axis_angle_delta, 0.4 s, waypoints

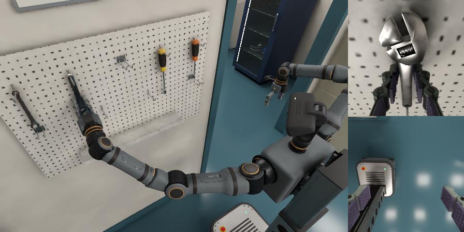R 402 -336 -18, 0 0 -100, 0 -100 0, 106. L 602 690 283, 97 0 24, 0 100 0, 24. Camera -156 715 829, 62 -38 -69, -52 -85 0

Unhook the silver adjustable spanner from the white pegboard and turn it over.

right position: -0.1 0.0 0.0; rotation: 0.58 -0.82 -0.01 0.1
left position: -9.5 -0.1 1.4; rotation: -0.07 1.00 0.00 13.8; gripper: 0.0
